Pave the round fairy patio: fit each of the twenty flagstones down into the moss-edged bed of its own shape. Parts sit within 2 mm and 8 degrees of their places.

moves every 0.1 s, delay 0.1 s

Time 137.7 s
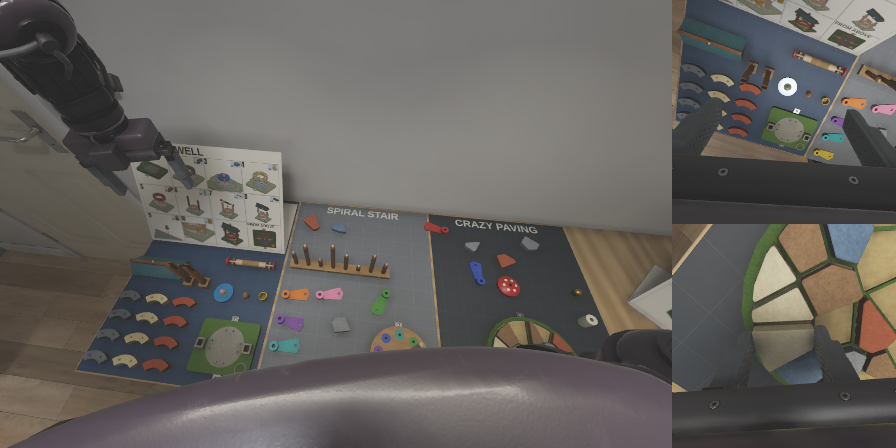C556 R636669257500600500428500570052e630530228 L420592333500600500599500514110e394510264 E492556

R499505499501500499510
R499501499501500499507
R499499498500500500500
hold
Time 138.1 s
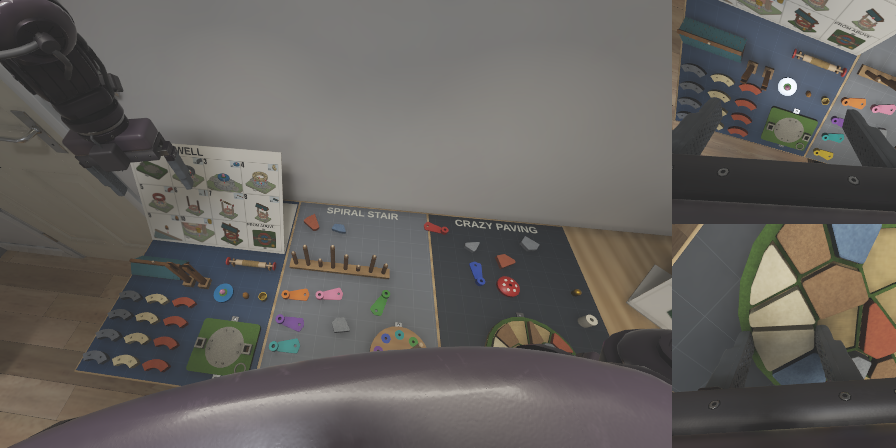C556 R636672257500600500428500570062e630531229 L419592333500600500599500514110e393510264 E492556

hold
hold
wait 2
R499490499e497497492
R498482501500499500479
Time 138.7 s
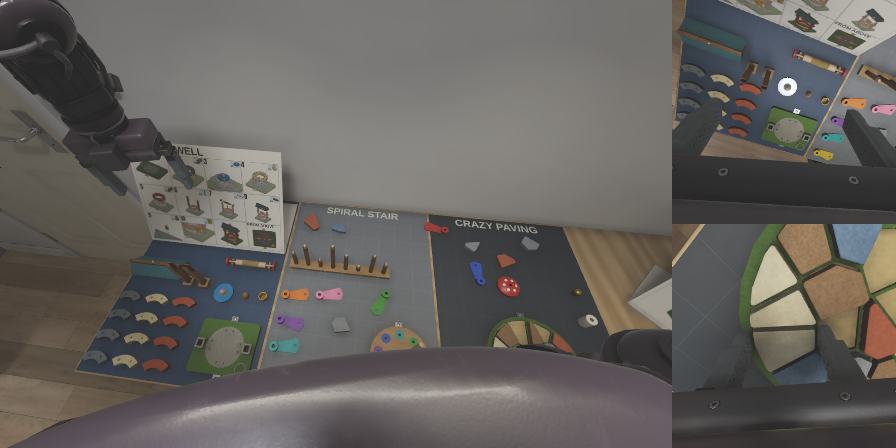C556 R636672256500600500428500570059e630531229 L419592333500600500599500514110e393510264 E492556

R491481512500492500500
R484486524500486500500
R477492535500483500500
R472497542500482500500
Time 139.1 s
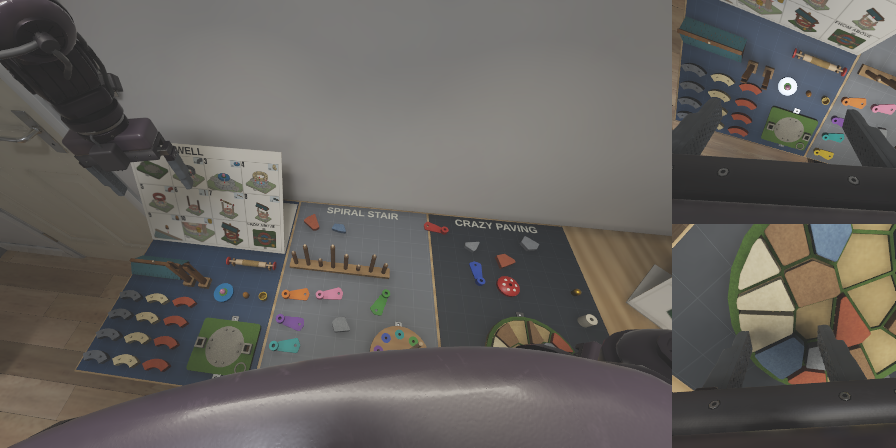C556 R633664262500600500421500561056e629528227 L419591333500600500599500514110e394510264 E492556

R469499543500483500500
R468499541500483500500
R467499540500482500500
R467499540500483500500
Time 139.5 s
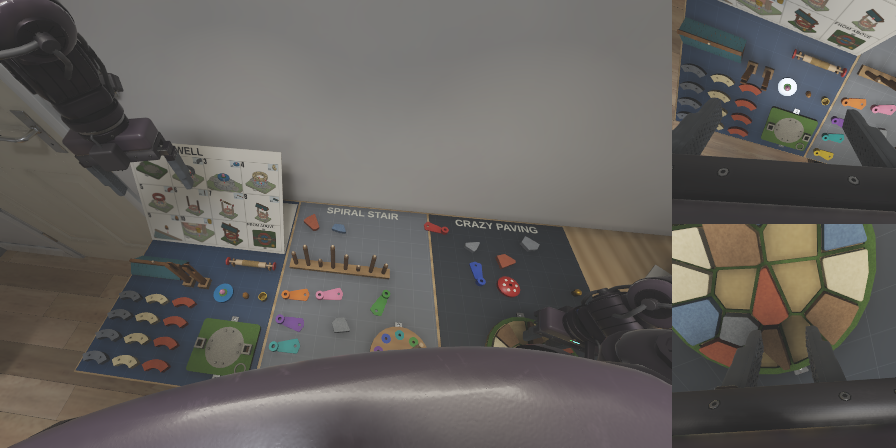C556 R619664281500600500407500538038e632535237 L419592333500600500599500514110e393509264 E492556

R466499540501483500500
R465499538501483500500
R463500537500483500500
R463499537500483500500
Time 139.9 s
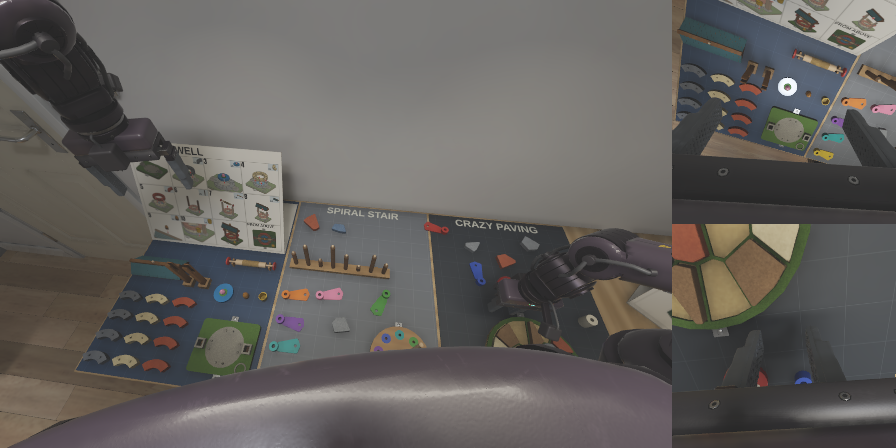C556 R605664299500600500401500512038e634545250 L420592333500600500599500514110e393509264 E492556

R462499536500483500500
R461499534500482499500
R460499533500482499500
R460499532500483500500e480520542
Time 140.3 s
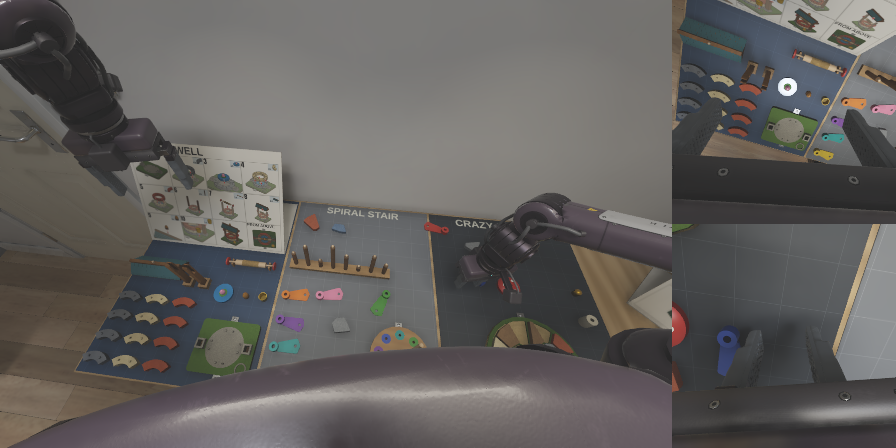C556 R588664315500600500401500484038e630557267 L420591332500600500599500514110e393509263 E492556

R458499532501483500500e477515542
R458499531501483500500e472516541
R457499529500483500500
R456499528500483500500
